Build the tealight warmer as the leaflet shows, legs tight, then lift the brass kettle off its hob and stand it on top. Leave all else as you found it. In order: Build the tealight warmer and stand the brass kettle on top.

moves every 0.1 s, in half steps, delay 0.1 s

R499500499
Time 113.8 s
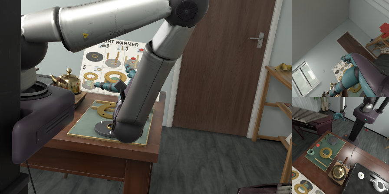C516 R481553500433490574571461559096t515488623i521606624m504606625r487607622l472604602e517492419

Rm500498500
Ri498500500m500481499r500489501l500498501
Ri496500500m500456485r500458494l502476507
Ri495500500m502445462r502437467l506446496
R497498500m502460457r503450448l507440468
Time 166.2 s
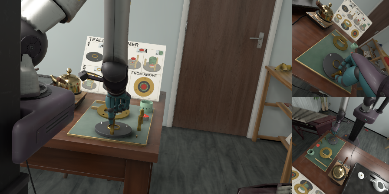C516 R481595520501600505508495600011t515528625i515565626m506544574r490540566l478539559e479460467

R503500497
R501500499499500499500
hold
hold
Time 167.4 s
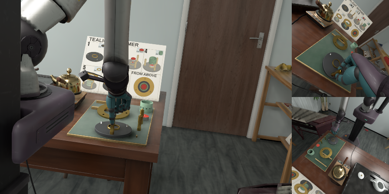C516 R482595519502600504508496600004t515533625i515561626m506544574r490540566l478539559e479460467

Rt501512496i502486495m500500498r500500498l501500499
Rt502521491i504478490m500500497r500500497l501500497
Rt503526489i505474488m500500497
Rm500500497r500500497l501500497
Ri505474488m500500497r500500497
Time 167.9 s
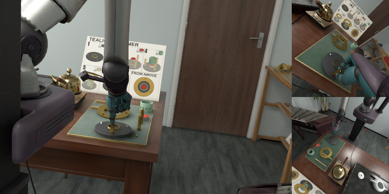C516 R482596519502600504508496600001t515535624i516558625m506544572r490540563l479539557e479460467

Rm500500497l500500498
Rm500500497r500500497l500500498
Rt502521492i504478491m500500497l500500498
Rt501513496i502486495m500500497r500501497l500501498
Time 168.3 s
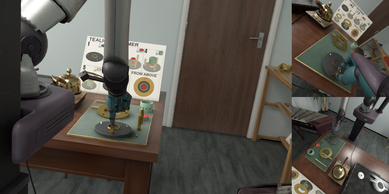C516 R482596519502600504508496600001t515535624i516558626m507544567r490540560l479539554e479460467

Rt501511497i502488496m500500497l500501498
Rm500500497
Rr500501499l500501499
Rm500501498
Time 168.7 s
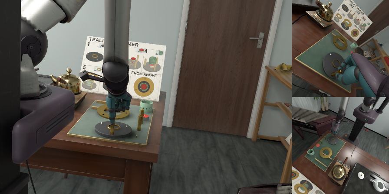C516 R482595519502600504508496600002t515535624i516559626m507544564r490541557l479541552e479460467

hold
Rr499501499l500501499
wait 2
R499500499500516500500
R499500499500532500500
R499500499500544500500
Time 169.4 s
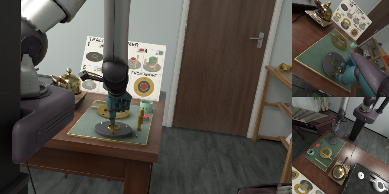C516 R482596519502600504512496599002t515535624i516559626m507545562r490542556l478542551e479460467

R499498499500548500500t502514496i502486495r500501500
R500498497500550500500t504516494i503483493
R500498497501550499500t505519493i504481492
R500498497500552497500
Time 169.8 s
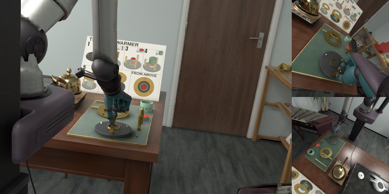C516 R482596519502600503537496593002t513535624i516558625m507545562r490543556l478542551e469459474

R500498497500552497500t506521493i502480492
R499498499499550499500t507523491i501477490
R500498497499550499500t508521492i502480491
R501498496500552500500t509523491i504478490
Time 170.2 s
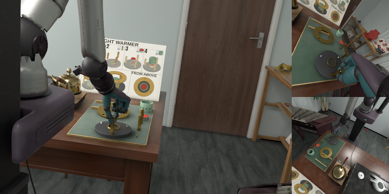C516 R482596520503600503561496579001t511535624i516558625m507545562r490543556l478542551e457459480

R501498496500550500500t511525490i505476489
R500498497500536500500t511526489i504476489
R500498497
Rt513526489
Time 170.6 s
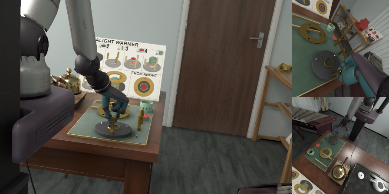C516 R482596520504600502578496563001t510536624i516557625m507545562r490543556l478542551e445460484

hold
hold
hold
R500498497
Rt514526489
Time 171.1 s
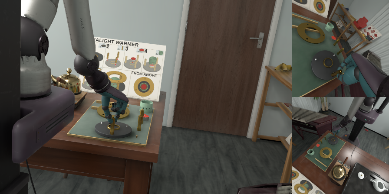C516 R482596520504600502579496561001t510536624i517558625m507545562r490543556l478542551e442460485

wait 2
Rt510516495i502485495
Rt501503499i500497499
Rt500498500i500502500
R501500499t500496500i499503500
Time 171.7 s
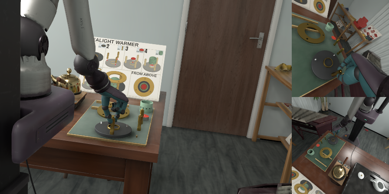C516 R482596520504600502579496561002t510535624i516559626m507545562r490543556l478542551e442460485

Rt501493500i499506499m500500502r500499501l500499501
Rt503493500i499506499m500497504r500500503
Rt504496501m500499505r500499504l501498505
Ri499501500m500499508r500497504l501499504
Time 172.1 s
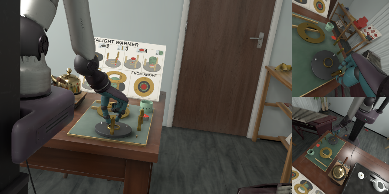C516 R482596520504600501579496561012t512528624i516565625m507544565r490542558l478541552e442460485

Rr500497504l501499506
Rt501501500m499500505r500498504
Rr500500502l501499503
Rm500500502r500500502l500500502
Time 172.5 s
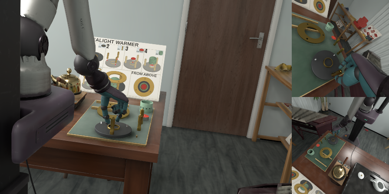C516 R482596520504600501579496561012t514528625i515566625m506543572r490539563l479539558e442460485

Rt501500500l500500501
Rr500500502
Rr500501501
Rr500501501
hold
R503498497
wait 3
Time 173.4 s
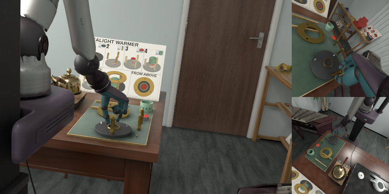C516 R482596520504600501579496561012t515528625i515566625m507543574r490540566l479539559e442460485

R500482497t500497500i500503501
R503466497
R513448507i500503500
R526444522500498500500
R549456547501494499500
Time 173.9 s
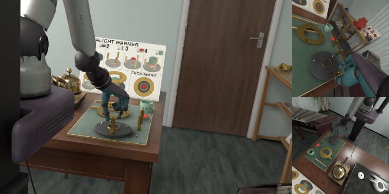C516 R482592520504600501579496561016t515525625i515569626m507543574r490540566l479539559e441457482

R568474565503490500500
R579488573503490500500
R582496573501490501500
R573496568501490499500
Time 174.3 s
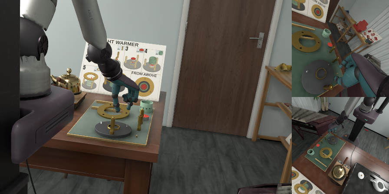C516 R491586529504600502577495564016t515525625i515569625m507543574r490540566l479539559e443456481

R565498560501492499500
R555500550503494500500
R543506539503494500500
R529512525
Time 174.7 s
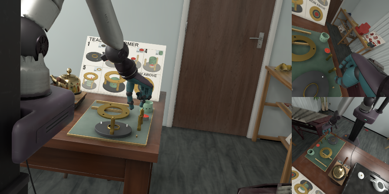C516 R502586539504600503573495568016t515525625i515569625m507543574r490540566l479539559e450460484

R516518512
hold
R503508500
R499502499500500500500
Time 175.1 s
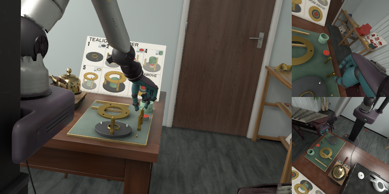C516 R506589542504600504572495569016t515525625i515569625m507543574r490540566l479539559e455463485

hold
hold
hold
R501516499
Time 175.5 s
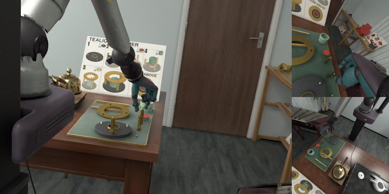C516 R506589542504600503572495569016t515525625i515569625m507543574r490540566l479539559e455463486

R500534500
R500548500
R500550500
R500544497
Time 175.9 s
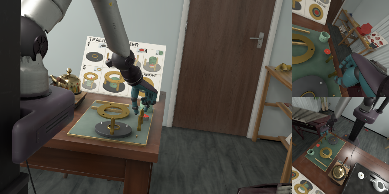C516 R506593543504600503572495569016t515525625i515569625m507543574r490540566l479539559e457466487

R500532497
R500520497
hold
hold
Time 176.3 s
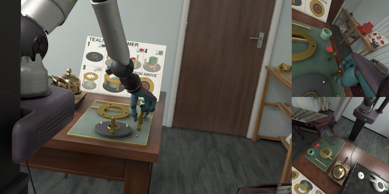C516 R506599542504600503572495569016t515525625i515569625m507543574r490540566l479539559e460470490

hold
hold
Rt500506500i500495500
hold
Rt500506500i500495500
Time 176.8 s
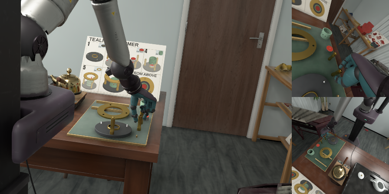C516 R506600542504600503572495569013t515528625i515567625m507543574r490540566l479539559e460471490

Rt500505500i500495500
Rt500505500i500495500
Rt500505500i501495500
Rt500505500i501495500
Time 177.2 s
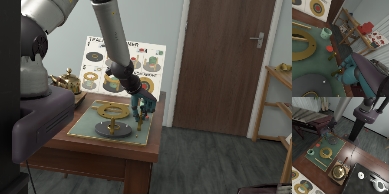C516 R506600542504600503572495569004t515534625i515561626m507543574r490540566l479539559e460471490

Rt500503499i500497499
Rt501507497i501493497m500500499r500500498l500500499
Rt501511496i502489496m500500497r500500497l501500497
Rt501512496r500500497
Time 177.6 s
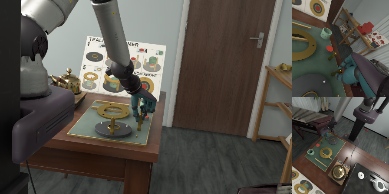C516 R506600542504600503572495569002t515535624i516560625m507543573r490540565l479539559e460471490

Rm500500497r500500497l501501497
Rm500500497r500500497
Rm500500497r500500497l500500498
Rm500500497r500500497l500500498
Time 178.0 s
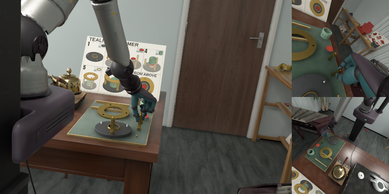C516 R506600542504600503572495569001t515535624i516560625m507543569r490540561l479540555e460471490

hold
Rm500500497r500501497l500501498
R499490499
R499478499m500500497l500501498
R497462497
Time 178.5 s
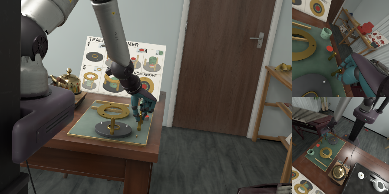C516 R506600542504600503572495569001t515535624i516560625m507544566r490541558l479541553e460471490

R493450496500498500500t502511497m500501498r500501499l500501499
R487450493500490500500
R484462493500476500500
R481476493500466500500r499502499
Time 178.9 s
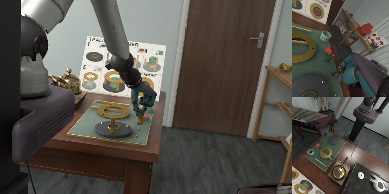C516 R505593542504600503571495570002t515535624i516560625m507544563r490542556l478542551e457466487

R481486493500458500500
R476490493500454500500
R476492493501452501500
R473494493501454501500
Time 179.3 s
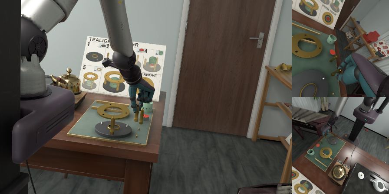C516 R502591541504600504556495583002t516535624i516560625m507545563r490543556l478542551e468462479

R476496493501458501500
R477496495501462501500
R480496495501466501500
R483498495501472501500
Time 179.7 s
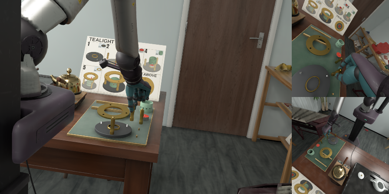C516 R498590541502600504535495594002t516535624i516560625m507545563r490543556l478542551e480463470

R486500495500476500500
R490504496500482500500
R491508497500488500500
R494510497
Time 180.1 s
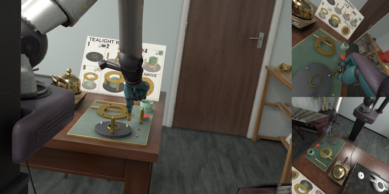C516 R495590540502600505521495598002t516535624i516560625m507545563r490543556l478542551e487465464

R497508497
hold
hold
hold
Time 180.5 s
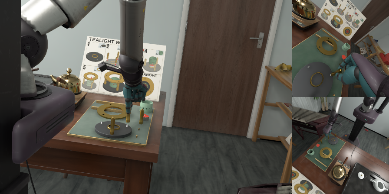C516 R495592540501600505518495598002t516535624i516560625m507545563r490543556l478542551e489466464

hold
R500502497503500500500
R500506497
R499510496
R500508497501500501500
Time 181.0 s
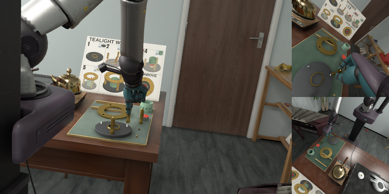C516 R495592540501600506518494598002t516535624i516560625m507545563r490543556l478542551e490467464

R500508497
R500506497
R499508499
R499508499
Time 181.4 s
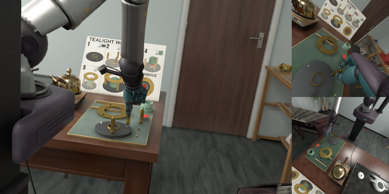C516 R495594540501600506518494598002t516535624i516560625m507545563r490543556l478542551e491468464

R499508499
R499506499
R499504499
hold
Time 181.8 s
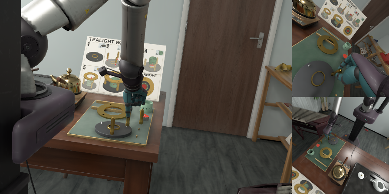C516 R495595540501600506518494598002t516536624i516560625m507545563r490543556l478542551e491469465

hold
R499500499t502508497i501492497
R497500500t500503499i500497499
Rt500499500i500501500
Rt500497500i500503500
Rt500495500i500505500
Rt500494500i499505500m500501503r500498504l501498503
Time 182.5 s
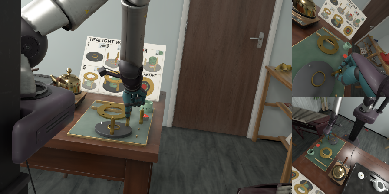C516 R495596540501600506518494598005t515533624i516562625m507545563r490543556l478542551e491469465

Rt500496500i499502500m500500506r500499504l500499503
Rr500498507l501498505
Rt500506500i500496500m499499508r500499507l501498506
Ri500496500
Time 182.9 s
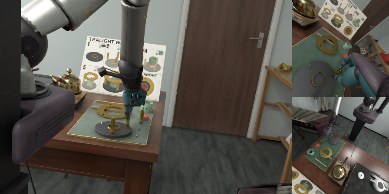C516 R495596540501600506518494598011t515528624i515565625m507544569r490541562l479540556e491469465

Ri500496500l500500503
Rt499505500i500495500
Rt499500500m500500501
Rt500501500i500499500
